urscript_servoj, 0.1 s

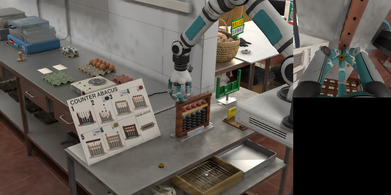R joints -6 42 97 0 41 -139, 618 61 215, 0 -1 -100, -82 57 0, 18, tips 0 -18 146, 16 -5 145, 9 13 145, -11 14 146, -17 -5 145. Torso joints 866. Base. Camera -635 1212 987, 73 -55 -41, -61 -79 0
servoj([-0.1093, 0.7382, 1.6916, -0.0075, 0.7126, -2.4206])
rq_move(226)
set_thumb([0.000, -0.018, 0.146])
set_index([0.016, -0.005, 0.145])
set_middle([0.009, 0.013, 0.145])
set_ring([-0.011, 0.014, 0.146])
set_little([-0.017, -0.005, 0.145])
set_torso([0.866])
set_base([0.000, 0.000, 0.0000])

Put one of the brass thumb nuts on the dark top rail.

servoj([-0.1091, 0.7518, 1.6860, -0.0074, 0.7044, -2.4208])
rq_move(250)
set_thumb([-0.001, -0.006, 0.139])
set_index([0.002, 0.001, 0.137])
set_middle([0.001, 0.000, 0.137])
set_ring([-0.001, -0.003, 0.134])
set_little([-0.001, 0.003, 0.135])
